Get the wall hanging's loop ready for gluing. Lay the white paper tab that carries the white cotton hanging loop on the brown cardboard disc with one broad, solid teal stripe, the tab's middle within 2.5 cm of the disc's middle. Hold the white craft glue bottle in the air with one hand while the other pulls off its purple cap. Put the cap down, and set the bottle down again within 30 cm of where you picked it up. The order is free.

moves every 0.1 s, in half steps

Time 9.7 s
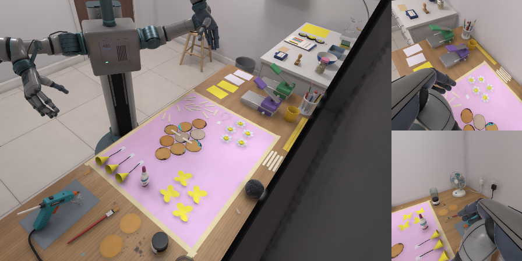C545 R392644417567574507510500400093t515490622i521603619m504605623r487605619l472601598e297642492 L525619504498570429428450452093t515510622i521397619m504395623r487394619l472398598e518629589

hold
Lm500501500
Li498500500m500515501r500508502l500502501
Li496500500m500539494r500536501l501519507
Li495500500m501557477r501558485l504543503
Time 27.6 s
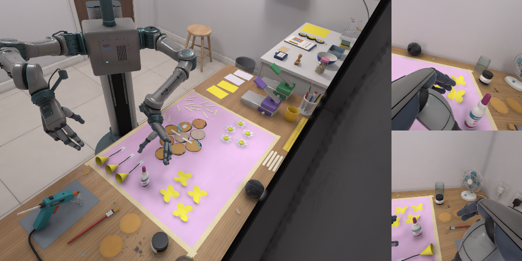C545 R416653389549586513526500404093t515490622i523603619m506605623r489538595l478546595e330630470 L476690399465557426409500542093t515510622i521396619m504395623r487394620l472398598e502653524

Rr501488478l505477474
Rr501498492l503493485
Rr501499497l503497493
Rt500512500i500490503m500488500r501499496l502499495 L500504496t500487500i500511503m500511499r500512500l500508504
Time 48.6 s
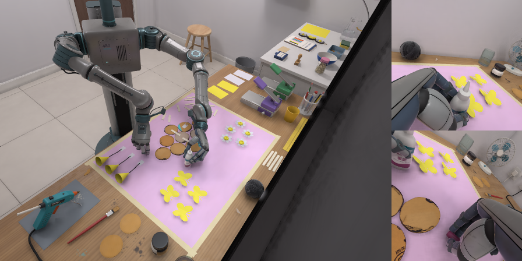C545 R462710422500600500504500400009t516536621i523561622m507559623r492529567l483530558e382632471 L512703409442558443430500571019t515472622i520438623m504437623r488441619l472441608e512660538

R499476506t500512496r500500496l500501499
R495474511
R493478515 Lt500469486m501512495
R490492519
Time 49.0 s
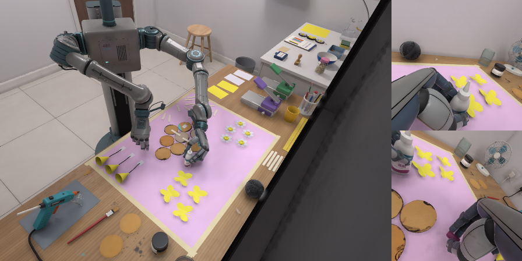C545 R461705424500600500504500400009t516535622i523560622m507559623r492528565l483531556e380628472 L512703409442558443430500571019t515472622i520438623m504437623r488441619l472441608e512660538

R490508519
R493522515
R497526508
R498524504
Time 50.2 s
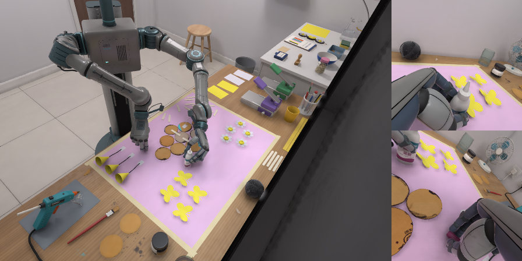C545 R460711427500600500504500400009t516535622i523560622m507559623r492528564l483531556e380629471 L512703409442558443430500571019t515472622i520438623m504437623r488441619l472441608e512660538

Rt499509497m499493497 L500506500t500476491i500511497m500509496r500503499
Rt500503499i500499500m500497499r500500499 Lt499492498i500504499m500503499r500501500
Rt500499500i500501500m500501500r500500501l501500500 Lt500501500i500499500m500499500r500499500l500499500
Rt500497500i500503500m500503500r499500500l501500500 Lt500503500i500497500m500497500r500497500l500496500
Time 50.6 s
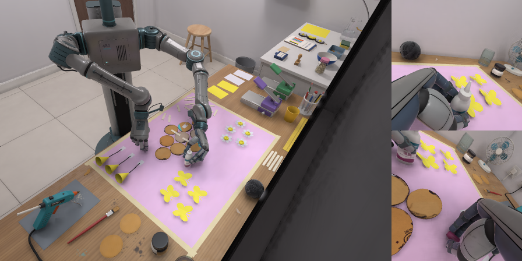C545 R459711427500600500504500400012t516534622i524561622m507560623r492528565l483531556e380629471 L512703409442558442430501571023t516475623i521437623m504436623r487440619l472440608e512661538

Rt500495500i500505500m500505500r500500499l499500500 Lt500504499i500495500m500495500r500496500l501497500
Rt500490500i500510501m500512500r500501505l500499505 Lt499514499i500483500m500485500r500485500l500481499
Rt500492500i500507500m499512499r500501506l500500509 Lt499514499i500483500m500485500r500480500l500482499
Ri500504500m499511499l500500508 Lt500509500i500488500m500488500
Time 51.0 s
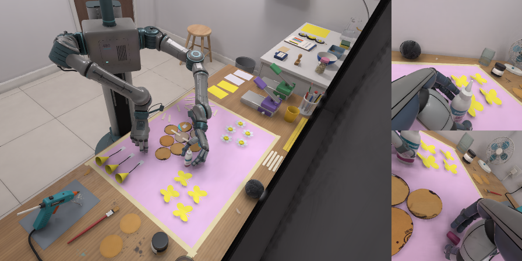C545 R460711427500600500504500400031t515525622i524570623m507572623r492529570l483530562e380629471 L512704409442558443430500571052t515487622i521420623m504421623r487422619l472422607e512661538

Rm499503500r499502506l500502508 Lt500502500r500491500l500491498
Rm500498500r499502505 Lr500497500
Rr499501503l500502505
Rm500498500r500500502
Rr500500502
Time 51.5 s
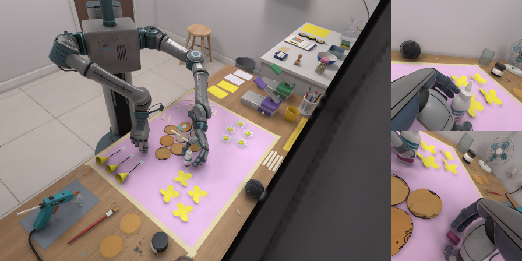C545 R460711427500600500504500400032t515524622i524571623m506571623r491531578l482532570e380629471 L512704409442558443430500571055t515488622i521418623m504418623r487417619l472415606e512661538

Rl500500502
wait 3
R500496500
R500490498
R498480498500500498500 L502496502
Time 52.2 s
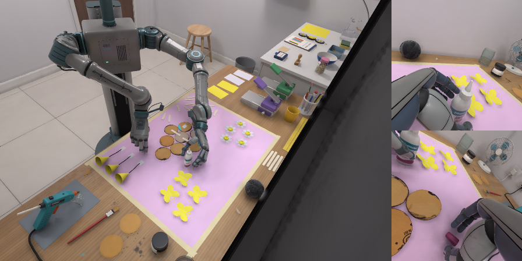C545 R460710427500600500504500400032t515524622i524571623m506571623r491531578l482532570e380629471 L512704409442558443430500571055t515488622i521418623m504418623r487417619l472415606e512661538

R494470501500500496500 L507492507
R484460500501500490500 L513484513
R474452499502498484500t500494500i500507500m500506500 L518474518
R462444498502498478500 L522462524
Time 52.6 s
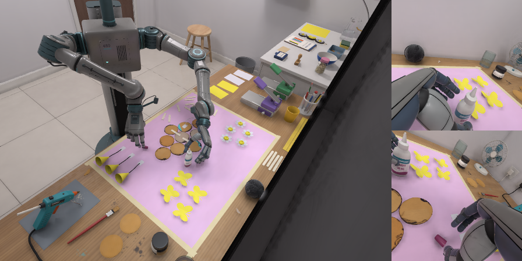C545 R456700427509600501505500400038t515521622i524574623m506575623r491531578l482532570e372624470 L515699412442558442430500571055t515488622i521418623m504418623r487417619l472415606e514659541

R454442499501498474500 L529454529
R450440501501496470500 L534442535
R448440499503496468500 L538434538
R452448501503498472500 L536436537
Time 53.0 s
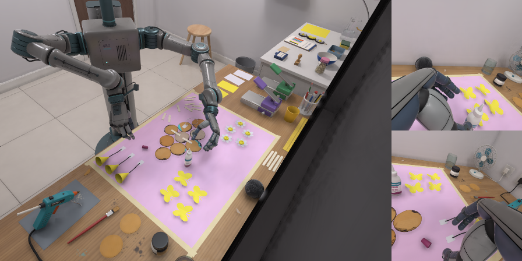C545 R445687427532595502507500400044t515518622i524578623m506577623r491531578l482532570e348621470 L523686420442558442429500571055t515488622i521418623m504418623r487417619l472415606e518655549

R460456500502498478500 L533442533
R474470499500498484500 L527456526
R484480498501498490500 L518472516
R492490499 L509488507
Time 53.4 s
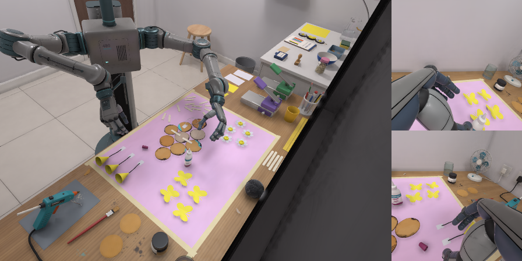C545 R440681427542591503508500400044t515518622i524578623m506577623r491531578l482532570e335622472 L528678425442557442430500571055t515488622i521418623m504418623r487417619l472415606e520652554

R498498500502500498500
R500502500
hold
hold
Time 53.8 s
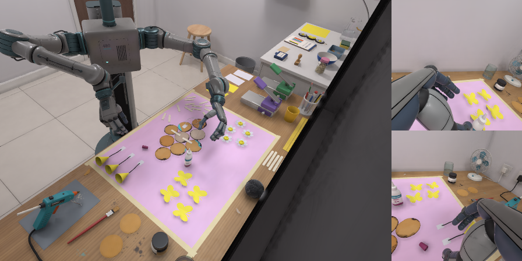C545 R440681427542590504508500400044t515518622i524578623m506577623r491531578l482532570e334622472 L528678425442558442430500571055t515488622i521418623m504418623r487417619l472415606e520652555

hold
hold
hold
hold
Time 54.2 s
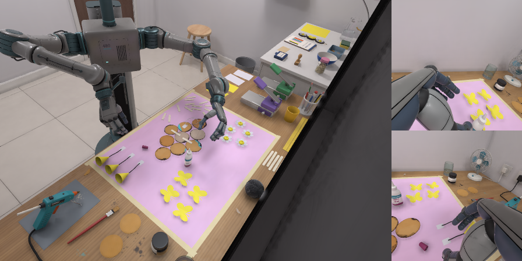C545 R440681427542590504508500400044t515518622i524578623m506577623r491531578l482532570e334622472 L528678425442558442430500571055t515488622i521418623m504418623r487417619l472415606e520652554

hold
hold
hold
hold
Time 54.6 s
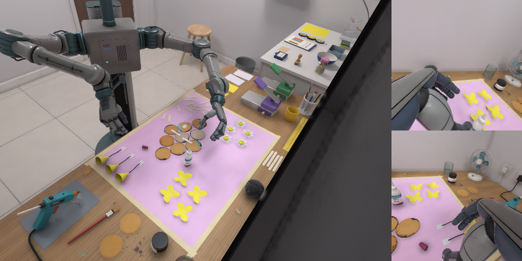C545 R440681427542591504508500400044t515518622i524578623m506577623r491531578l482532570e334622472 L528678425442558442430500571055t515488622i521418623m504418623r487417619l472415606e520652554

done
